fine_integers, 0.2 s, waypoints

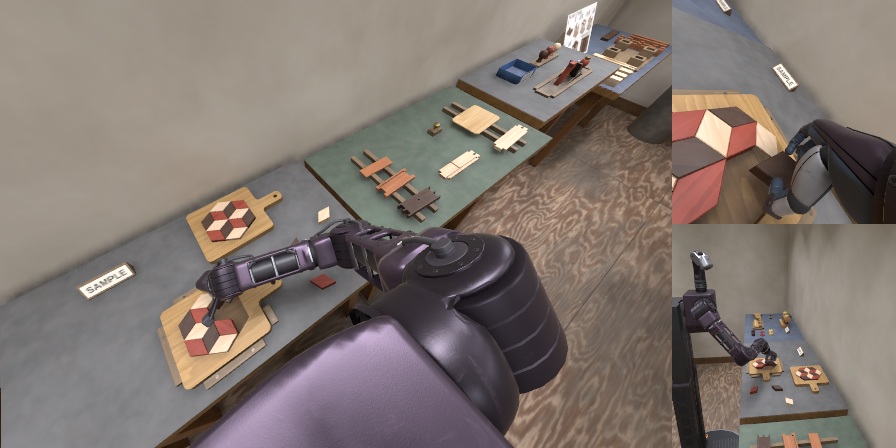R 448 76 61, -2 6 -100, 91 42 0, 21, tips 14 16 91, 14 62 92, 5 38 53, -9 36 47, -18 35 43. Base. Head -40 57. Camera 104 -46 704, 41 -35 -84, -64 -77 0
44834,7629,6058,-16692,-25982,-599,2139,1389,1567,9078,1375,6163,9164,538,3769,5308,-860,3569,4723,-1812,3477,4286,0,0,0,-6982,10016

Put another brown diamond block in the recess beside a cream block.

44038,9820,5260,-16069,-26251,-601,615,1387,2235,8864,1491,5357,8912,540,3772,5302,-891,3502,4781,-1753,3387,4372,-40,-57,-4,-6966,10011
